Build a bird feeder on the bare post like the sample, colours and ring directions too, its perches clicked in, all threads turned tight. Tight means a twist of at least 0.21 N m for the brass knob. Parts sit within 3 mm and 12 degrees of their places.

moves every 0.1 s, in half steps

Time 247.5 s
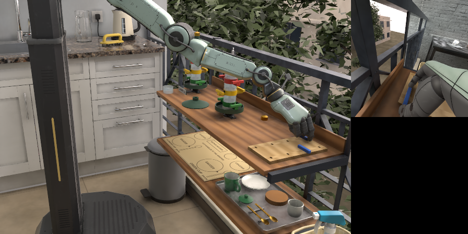C521 R620635563539590518542500409032t520520649i520590650m508552588r486549578e504553600

Rt501519497i502481497
Rt501520496i502480496m500500496r500500497
Rm500500496r500500497
Rm500500496r500500497
Rt501520497m500500496r500501497
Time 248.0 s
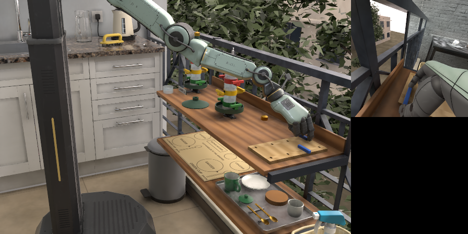C521 R620635563539590518542500409031t520521648i519590650m508552582r486548573e504553600

R500498500m500500496r500501497
R500488500
R500478500m500501497r500501497
R497470503
R492468507
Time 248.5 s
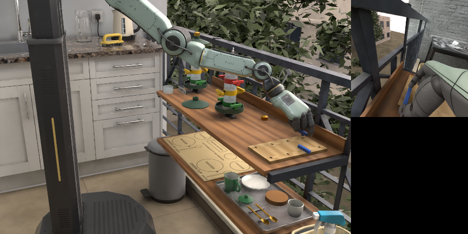C521 R619630564539590518541500409032t520521649i519590650m508553577r486550569e501557600

R485466513m500501499r500502498
R477464520
R468462526
R461460530
R456460535
